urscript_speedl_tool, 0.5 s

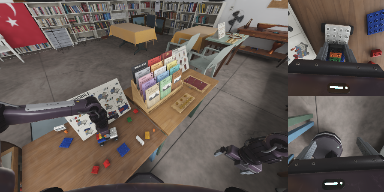R 449 612 102, 0 100 -1, 77 0 -63, 110. L -246 647 280, -1 100 0, 38 0 -92, 40. Base. Head 0 46. Camera 716, 0 72 70, 100 0 0

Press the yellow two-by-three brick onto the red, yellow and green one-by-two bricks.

speedl(in_tool([-0.001, 0.000, -0.001, 0.00, 0.00, 0.00]), a=5) # right
rq_move(0) # right
speedl(in_tool([0.028, 0.012, -0.059, 0.00, 0.00, -0.16]), a=5) # left
rq_move(161) # left
set_base([0.000, 0.000, 0.000])
set_head([0.00, 0.00])
